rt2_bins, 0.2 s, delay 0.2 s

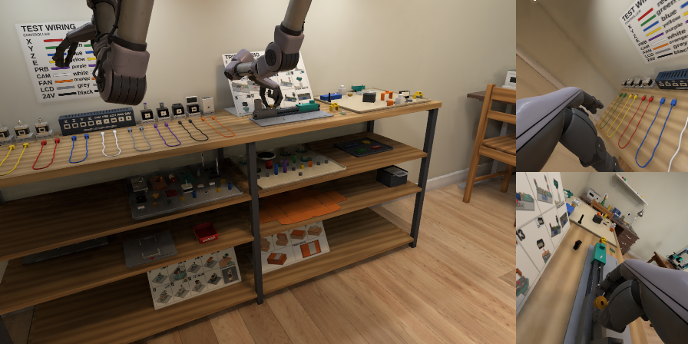R 458 -372 911, -1 -2 -100, -53 -85 3, 19, tips 14 31 124, 22 64 125, 5 65 125, -12 43 56, -28 40 51. L 472 334 1140, 12 23 -97, -62 -74 -25, 96, tips 15 12 123, 26 -105 124, 5 -106 125, -16 -106 122, -40 -102 103. Base. Camera -724 543 1236, 75 -53 -39, -59 -81 -5

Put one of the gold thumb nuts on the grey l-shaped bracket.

0 128 128 131 128 128 173 200 127 125 128 128 130 128 128 130 128 128 128 128 128 128 128 128 128 128 128 128 128 0 128 128 128 128 128 128 128 128 128 128 128 128 128 128 128 128 128 128
